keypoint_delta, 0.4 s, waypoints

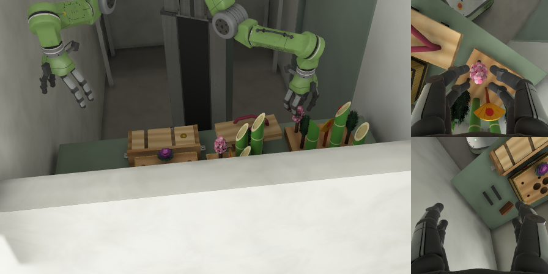R -443 883 1094, 0 100 0, 88 0 -47, 126, tips 18 -74 147, 18 74 147, -18 74 147, -18 -74 147. L 295 1074 1222, 0 100 0, 82 0 58, 36, tips 19 26 147, 18 -26 146, -18 -26 146, -18 26 147. Base. Camera 1188, -2 70 71, 100 3 0

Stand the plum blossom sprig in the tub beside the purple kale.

R500500500 L500530500492499493508499505t500493499i500507499m500507499r500492499 B500500500
